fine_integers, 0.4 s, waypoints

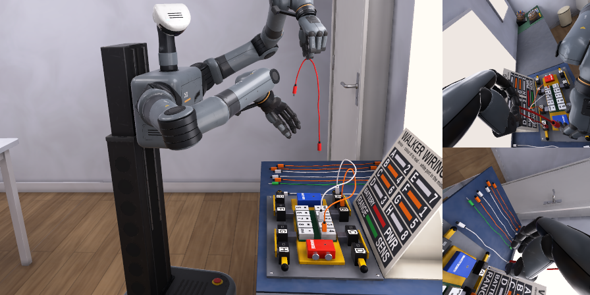R 470 -50 255, 59 -9 -80, 7 100 -6, 30, tips 17 23 124, 26 70 125, 6 70 125, -15 70 121. L 531 -18 485, 0 -1 -100, -53 85 -1, 0, tips 17 -39 108, 24 -50 109, 6 -45 63, -14 -42 56. Base. Camera 609 -1358 623, -26 92 -30, 97 26 -5
46961,-5038,25550,603,25060,-1080,3045,1739,2291,12392,2561,6995,12466,560,6977,12466,-1464,7004,12119,53069,-1767,48462,8670,-30181,109,0,1721,-3871,10809,2419,-5021,10939,560,-4521,6323,-1353,-4246,5616,0,0,0

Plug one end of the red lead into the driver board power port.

46458,-3930,25350,-310,24535,-2157,3012,1733,2322,12387,2602,6996,12451,560,7047,12466,-1460,7060,12136,53066,-1737,48482,8471,-30305,157,0,1904,-4995,10134,2328,-3930,10178,560,-4523,6314,-1342,-4250,5608,3,0,2
